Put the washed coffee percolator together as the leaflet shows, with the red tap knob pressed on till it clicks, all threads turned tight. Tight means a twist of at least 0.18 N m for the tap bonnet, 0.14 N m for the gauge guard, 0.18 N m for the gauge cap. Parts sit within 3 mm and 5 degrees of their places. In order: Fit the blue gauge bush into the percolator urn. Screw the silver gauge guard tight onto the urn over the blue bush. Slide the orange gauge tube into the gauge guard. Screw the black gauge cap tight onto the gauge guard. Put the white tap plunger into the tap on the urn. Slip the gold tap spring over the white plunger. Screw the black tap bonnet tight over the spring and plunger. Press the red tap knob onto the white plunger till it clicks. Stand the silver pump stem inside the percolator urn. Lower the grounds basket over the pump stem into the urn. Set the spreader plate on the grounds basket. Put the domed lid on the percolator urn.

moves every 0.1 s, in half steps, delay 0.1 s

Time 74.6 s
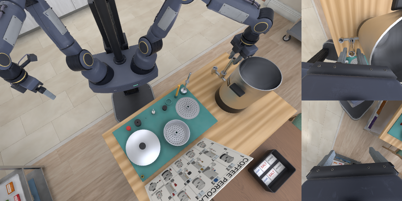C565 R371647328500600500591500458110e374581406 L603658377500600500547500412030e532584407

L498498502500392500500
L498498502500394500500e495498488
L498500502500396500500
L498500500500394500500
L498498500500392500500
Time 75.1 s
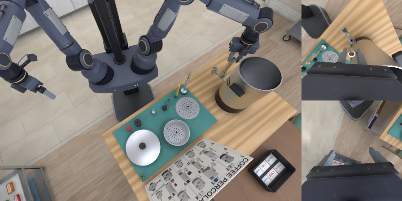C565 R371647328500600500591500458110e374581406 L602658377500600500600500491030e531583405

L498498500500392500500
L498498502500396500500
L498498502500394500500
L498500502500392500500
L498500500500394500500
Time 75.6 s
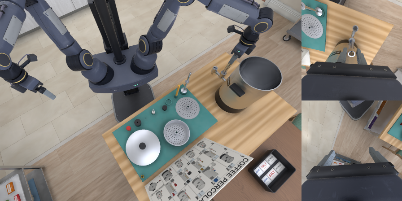C565 R371647328500600500591500458110e374581406 L602658377500600500561500580030e530583404

L500498500500394500500
L500498500500394500500
L498498502500394500500
L498498502498396500500
L498498502498392500500
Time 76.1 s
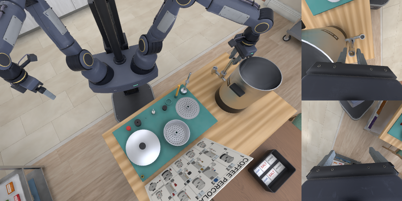C565 R371647328500600500591500458110e374581406 L602658377500600500466500594030e530583401

L498500500500394500500e495500480
L498500500500394500500
L498498500500394500500
L498498502500392500500
L500498502500418500500
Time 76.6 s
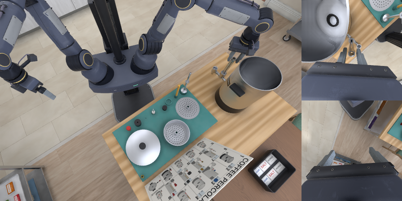C565 R371647328500600500591500458110e374581406 L602658377500600500402500521030e528583397

L500500502500458500500
hold
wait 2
L498498500500500500470
hold
hold
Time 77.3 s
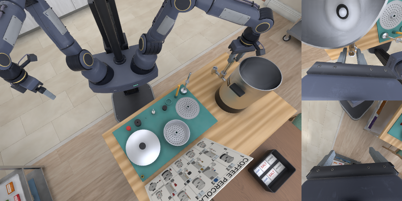C565 R371647328500600500591500458110e374581406 L602658377500600500401500484030e528583395

hold
L498498502
hold
L498498502500526500500
L498498502500572500500
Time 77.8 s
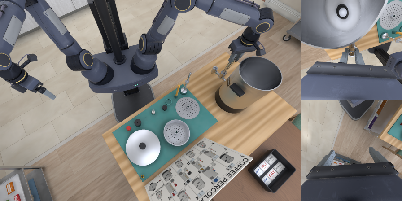C565 R371647328500600500591500458110e374581406 L602658377500600500401500486020e528583395

L498498502500606500500
L498498502500616500500
L498498502500618500500
L498498500500616500500
L498498500498614500500
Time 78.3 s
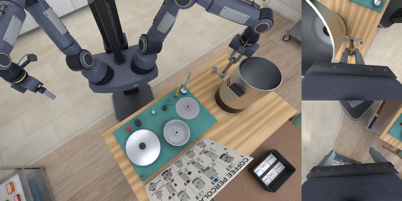C565 R371647328500600500591500458110e374581406 L602658377500600500434500575020e529583400

L498498500498618500500
L498498500500616500500
L498498500500616500500
L498498500500616500500
L498498500500618500500
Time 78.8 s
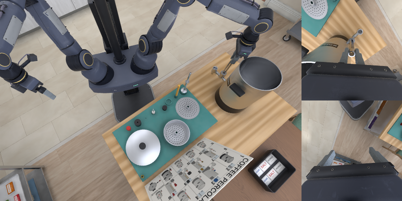C565 R371647328500600500591500458110e374581406 L602658377500600500536500593020e530583403

L498498500500618500500
L498498500500614500500
L498498500500614500500
L498498500500618500500
L498498500500616500500
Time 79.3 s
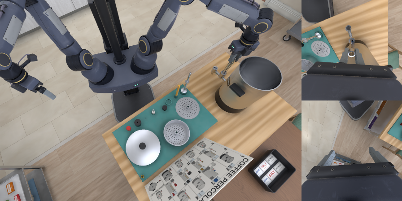C565 R371646328500600500591500458110e374581406 L602658377500600500599500510020e531583405

L496498500500616500500
L496498500500616500500
L496498500500618500500
L496498500500604500500
L498498502500586500500
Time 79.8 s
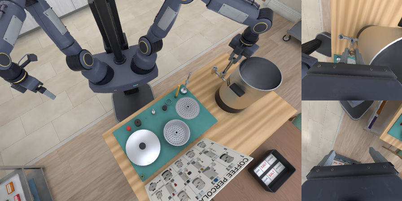C565 R371647328500600500591500458110e374581406 L602658377500600500556500417020e532583407

L500498502500564500500
L500498502500548500500
L498498502500530500500
L498498502500514500500
hold
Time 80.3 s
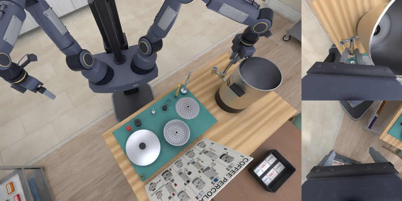C565 R371647328500600500591500458110e374581406 L602658377500600500513500401020e532584408

hold
L498498502500500500510
hold
hold
hold
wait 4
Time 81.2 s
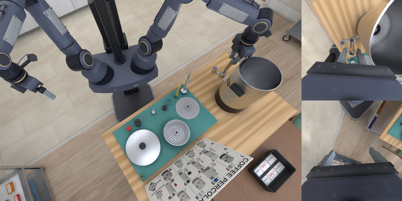C565 R371647328500600500591500458110e374581406 L602658378500600500513500401030e532584408

L498476500
L496448500500500500503
L480424495500494500500
L455418487500482502500
L416460473498468506500
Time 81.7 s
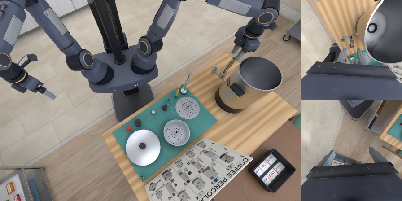C565 R371647328500600500591500458110e374581406 L599646376500600500517500401033e530582410

L383508459496454508500
L371532453497450510500
L369536452494448508500
L371536453494448508500
L369536454492448508500
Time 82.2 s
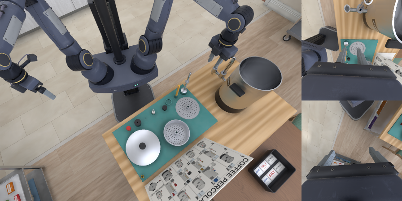C565 R371647328500600500591500458110e374581406 L571649366495600496553499415033e519579423

L369534452492448508500
L373538451492448508500
L398552462494458506500
L424564472494470506500
L459562484496482504500
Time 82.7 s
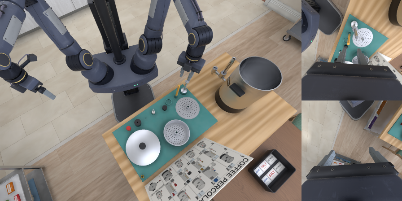C565 R371647328500600500591500458110e374581406 L536662353493599486586499449033e516580431

L484550493
L496528498
hold
hold
hold
hold
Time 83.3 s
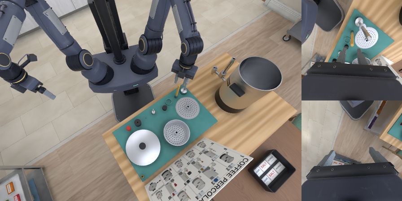C565 R371647328500600500591500458110e374581406 L533671352492599485589500454033e517580428

hold
L502500500
hold
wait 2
L500518502500498500500
L500534504
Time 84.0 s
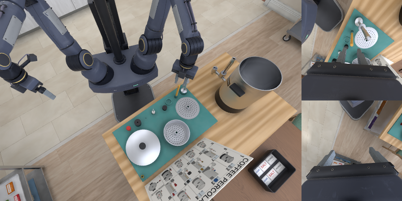C565 R371647328500600500591500458110e374581406 L533671351492599485589500454033e517580428

L500538504
L500532502
L498518500
L498506500
hold
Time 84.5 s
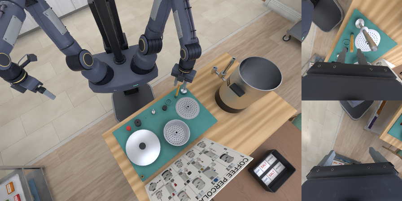C565 R371647328500600500591500458110e374581406 L533679352492599485589500455033e519579424

hold
L500498502500500500475
hold
hold
hold
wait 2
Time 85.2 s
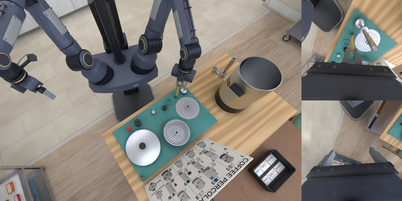C565 R371647328500600500591500458110e374581406 L533679352492599485589500455011e519579424

hold
L500500500500500500497
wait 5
L500480502
L500460502
L500446502
L500436500
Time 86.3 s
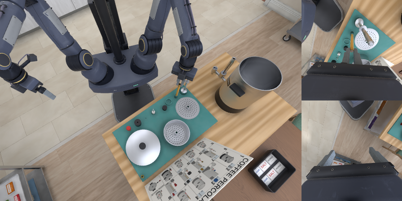C565 R371647328500600500591500458110e374581406 L533675352492599485589500455011e518579427

L504412500500498500500
L516394497500492500500
L550396493500478500500
L585406487500462500500
L611424483500450500500
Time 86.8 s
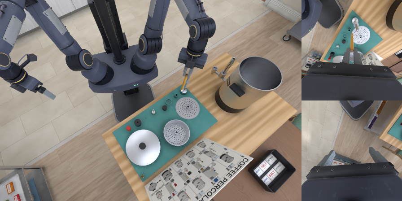C565 R371647328500600500591500458110e374581406 L541648351494598484594500466011e515580433

L623436485500444500500
L630436498500438500500
L627436515500438500500
L616436537500438500500
L607438556500438498500
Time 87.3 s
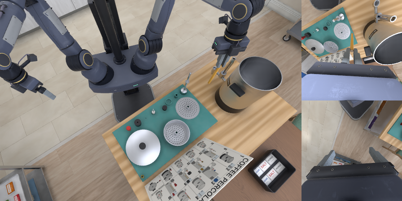C565 R371647328500600500591500458110e374581406 L574630351503598483598501519011e521579421

L599438576500440498500
L591438589500442498500
L577446584502450500500
L565454576502456500500
L545482553500468498500
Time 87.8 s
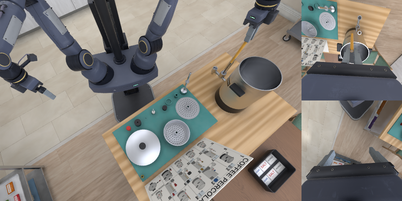C565 R371647328500600500591500458110e374581406 L598614371511599487575500566011e525581414

L524506529500482498500
L509510514
hold
hold
hold
hold
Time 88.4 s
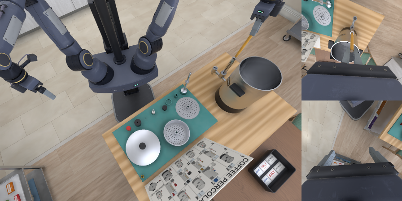C565 R371647328500600500591500458110e374581406 L603614377513598488567500574011e527581413

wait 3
L496500502
L496504502
L498506502
L498508502
L498510502
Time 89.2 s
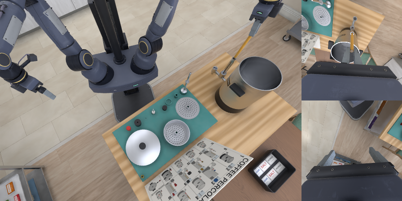C565 R371647328500600500591500458110e374581406 L603615377513598488567500574011e527581414

L498510500
L498508500
L498508502
L500508502
L500508502
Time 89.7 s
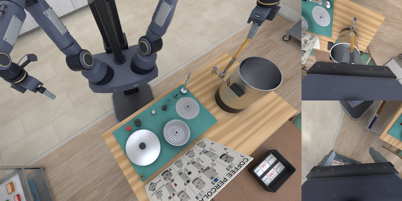C565 R371647328500600500591500458110e374581406 L603618377513598488567500574011e526581414

L498508500
hold
hold
hold
L498518502
L498540502
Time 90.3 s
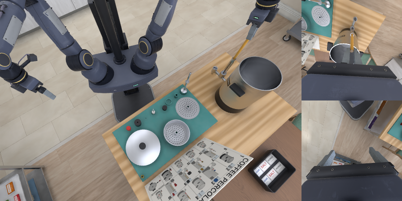C565 R371647328500600500591500458110e374581406 L603619377513598488567500574011e526581415

L498556502
L500562500
L500566500
L498566502
L498564502
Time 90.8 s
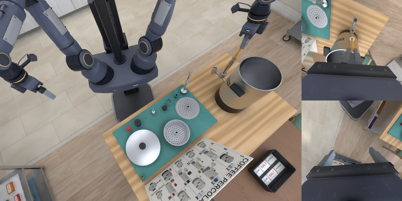C565 R371647328500600500591500458110e374581406 L603635377513598488567500574011e524580417

L498560502
L498550500
L498538500
L498526502
L498518502
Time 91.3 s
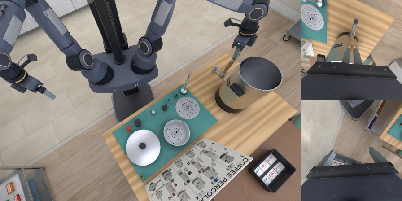C565 R371647328500600500591500458110e374581406 L603650377513598488567500574011e525580416

L498510502
hold
hold
L498500500500500500511
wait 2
L498498502
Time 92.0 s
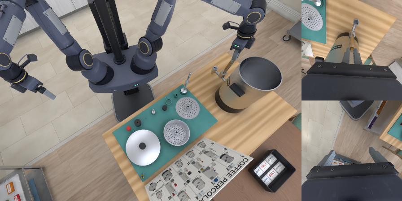C565 R371647328500600500591500458110e374581406 L603653377513598488567500574011e525580416

hold
hold
hold
hold
L498476500500500500528
L496454498500498500500
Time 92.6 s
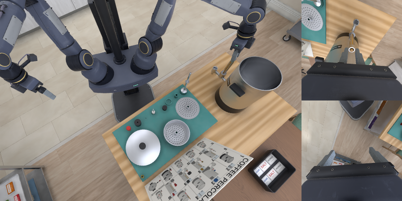C565 R371647328500600500591500458110e374581406 L603652377513598488567500574022e525580416

L481446481500488502500
L462458460500476504500
L442498437502464504500
L427540420502454504500
L421560412502450506500
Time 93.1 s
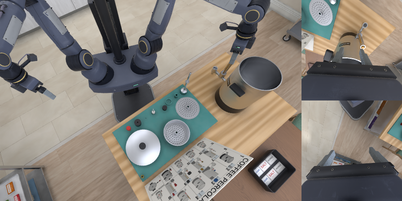C565 R371647328500600500591500458110e374581406 L593645367513599492550500587050e523580418

L417562413500446506500
L411564417500446506500
L408562427500446506500
L398564436498444508500
L393564448498444506500
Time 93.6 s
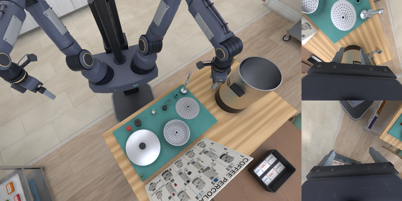C565 R371647328500600500591500458110e374581406 L569663344510600499502500600050e526581411

L387562461498446506500
L384562469496446506500
L381562479496446506500
L379562485496446506500
L381560489496448506500
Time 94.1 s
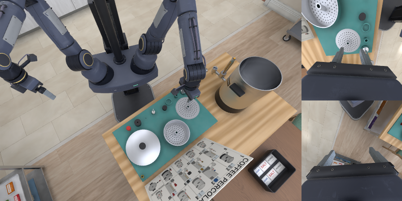C565 R371647328500600500591500458110e374581406 L538680335504600501453501589050e527582402

L387562491496452506500
L414568495498464506500
L444570497498476504500
L470562498498486502500
L488548501
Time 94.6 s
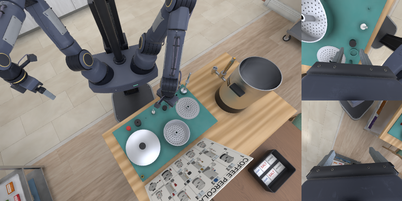C565 R371647328500600500591500458110e374581406 L515699333500600501427500568050e524583388

L498524502498498500500
hold
L500500502
hold
hold
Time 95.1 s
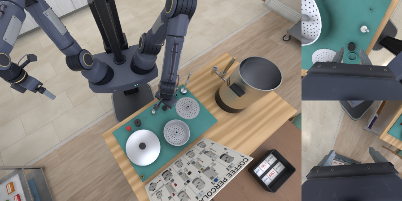C565 R371647328500600500591500458110e374581406 L514704333500600500425500567050e524585383

L500512500
L500526500
L502532502
L502532502
L500528502
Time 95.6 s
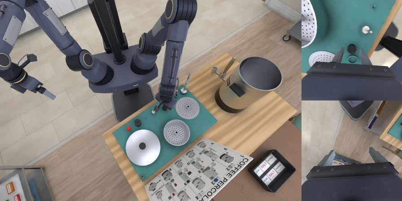C565 R371647328500600500591500458110e374581406 L514709333500600500425500567050e524587378

L498524502
hold
L500502502
hold
hold
hold
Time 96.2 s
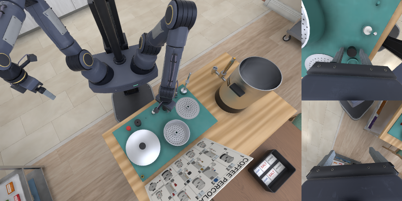C565 R371647328500600500591500458110e374581406 L514714333500600500425500567050e523589374

hold
hold
L502500502
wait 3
L498498502500500502460
L498498502500500502460
L500498502500500500460
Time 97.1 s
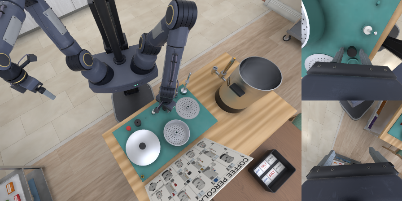C565 R371647328500600500591500458110e374581406 L514714333499600500425500567050e524589374

hold
L500500502500500500461
hold
hold
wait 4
L500478502
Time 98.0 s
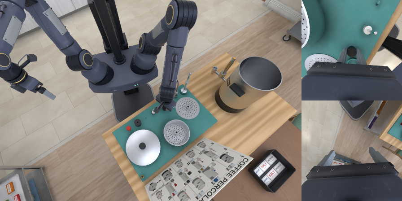C565 R371647328500600500591500458110e374581406 L514714333500600500425500567029e524589374

L500450502
L502418502
L510396507500496500500
L533388520500488500500
L558394533502480500500
